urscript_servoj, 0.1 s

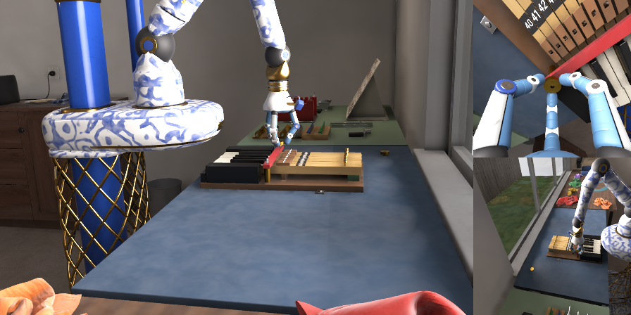R joints -3 36 18 129 -32 19 -151, 384 115 849, -1 1 -100, -94 -33 0, 27, tips 0 -21 147, 18 11 146, -19 11 146. Torso joints 585. Base. Camera 603 -1296 1137, -24 94 -23, 97 23 -5
servoj([-0.0470, 0.6306, 0.3162, 2.2596, -0.5537, 0.3254, -2.6398])
rq_move(207)
set_thumb([0.000, -0.021, 0.147])
set_index([0.018, 0.011, 0.146])
set_middle([-0.019, 0.011, 0.146])
set_torso([0.585])
set_base([0.000, 0.000, 0.0000])

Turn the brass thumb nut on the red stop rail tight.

servoj([-0.0945, 0.6208, 0.2601, 2.2644, -0.4655, 0.3030, -2.4593])
rq_move(239)
set_thumb([0.000, -0.014, 0.144])
set_index([0.008, 0.005, 0.142])
set_middle([-0.010, 0.006, 0.142])
